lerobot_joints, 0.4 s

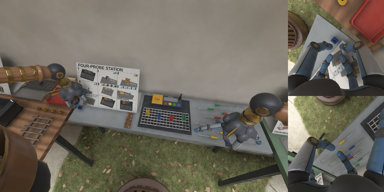R joints 82 85 -104 139 77 -85 61, 437 -348 129, 0 0 -100, 100 -5 0, 16, tips 0 -18 163, 146 0 158, 0 18 163, -146 0 158. L joints 80 98 -117 111 84 -57 -68, 563 531 71, 10 0 -99, 17 99 2, 38, tips 0 29 179, 29 0 179, 0 -29 179, -29 0 179. Torso joints 389. Base. Camera 111 14 769, 63 11 -77, 17 -99 0
{"right_j1.pos": 81.7, "right_j2.pos": 85.4, "right_j3.pos": -103.6, "right_j4.pos": 138.8, "right_j5.pos": 76.7, "right_j6.pos": -84.5, "right_j7.pos": 60.8, "right_grip.pos": 8, "right_thumb_x.pos": 0.0, "right_thumb_y.pos": -17.5, "right_thumb_z.pos": 162.8, "right_index_x.pos": 145.7, "right_index_y.pos": 0.0, "right_index_z.pos": 157.6, "right_middle_x.pos": 0.0, "right_middle_y.pos": 17.6, "right_middle_z.pos": 162.5, "right_ring_x.pos": -145.7, "right_ring_y.pos": 0.0, "right_ring_z.pos": 157.6, "left_j1.pos": 80.0, "left_j2.pos": 97.6, "left_j3.pos": -116.8, "left_j4.pos": 110.7, "left_j5.pos": 84.2, "left_j6.pos": -57.2, "left_j7.pos": -68.3, "left_grip.pos": 20, "left_thumb_x.pos": 0.0, "left_thumb_y.pos": 29.1, "left_thumb_z.pos": 178.9, "left_index_x.pos": 28.7, "left_index_y.pos": 0.3, "left_index_z.pos": 179.2, "left_middle_x.pos": -0.2, "left_middle_y.pos": -28.7, "left_middle_z.pos": 179.1, "left_ring_x.pos": -29.0, "left_ring_y.pos": 0.4, "left_ring_z.pos": 179.2, "t1.pos": 389.1, "forward.pos": 0.0, "left.pos": 0.0, "turn_left.pos": 0.0}

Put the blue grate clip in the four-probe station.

{"right_j1.pos": 81.7, "right_j2.pos": 85.4, "right_j3.pos": -103.6, "right_j4.pos": 138.8, "right_j5.pos": 76.7, "right_j6.pos": -84.5, "right_j7.pos": 60.9, "right_grip.pos": 8, "right_thumb_x.pos": 0.0, "right_thumb_y.pos": -17.5, "right_thumb_z.pos": 162.8, "right_index_x.pos": 146.3, "right_index_y.pos": 0.0, "right_index_z.pos": 157.5, "right_middle_x.pos": 0.0, "right_middle_y.pos": 18.1, "right_middle_z.pos": 162.7, "right_ring_x.pos": -146.3, "right_ring_y.pos": 0.0, "right_ring_z.pos": 157.5, "left_j1.pos": 80.7, "left_j2.pos": 96.4, "left_j3.pos": -117.9, "left_j4.pos": 110.2, "left_j5.pos": 82.9, "left_j6.pos": -56.5, "left_j7.pos": -69.0, "left_grip.pos": 18, "left_thumb_x.pos": 0.0, "left_thumb_y.pos": 27.0, "left_thumb_z.pos": 177.8, "left_index_x.pos": 24.2, "left_index_y.pos": 0.3, "left_index_z.pos": 177.2, "left_middle_x.pos": -0.2, "left_middle_y.pos": -24.2, "left_middle_z.pos": 177.1, "left_ring_x.pos": -24.6, "left_ring_y.pos": 0.4, "left_ring_z.pos": 177.2, "t1.pos": 389.1, "forward.pos": -0.1, "left.pos": 0.1, "turn_left.pos": 0.0}
